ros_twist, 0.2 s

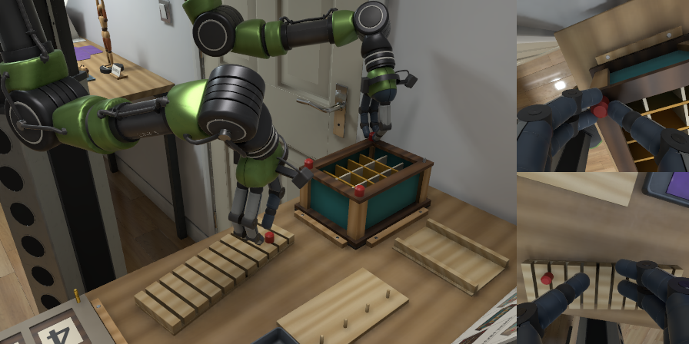R 479 -229 133, -3 -4 -100, -27 -96 4, 25, tips 0 -21 145, 12 20 146, -12 21 146. L 622 183 128, -2 4 -100, 48 -87 -4, 6, tips 0 12 144, 12 -9 146, -12 -12 146. Base. Camera 658 -795 566, -26 83 -49, 96 29 -2

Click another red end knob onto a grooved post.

right_twist: {linear: {x: -0.044, y: -0.057, z: 0.001}, angular: {x: 0.00, y: 0.00, z: 0.00}}
right_gripper: {position: 0.025}
right_thumb: {thumb_x: 0.000, thumb_y: 0.000, thumb_z: 0.000}
right_index: {index_x: 0.000, index_y: 0.000, index_z: 0.000}
right_middle: {middle_x: 0.000, middle_y: 0.000, middle_z: 0.000}
left_twist: {linear: {x: 0.002, y: 0.000, z: 0.004}, angular: {x: 0.00, y: 0.00, z: 0.00}}
left_gripper: {position: 0.006}
left_thumb: {thumb_x: 0.000, thumb_y: 0.073, thumb_z: 0.033}
left_index: {index_x: 0.000, index_y: -0.063, index_z: 0.025}
left_middle: {middle_x: 0.000, middle_y: -0.063, middle_z: 0.025}
cmd_vel: {linear: {x: 0.000, y: 0.000}, angular: {z: 0.00}}
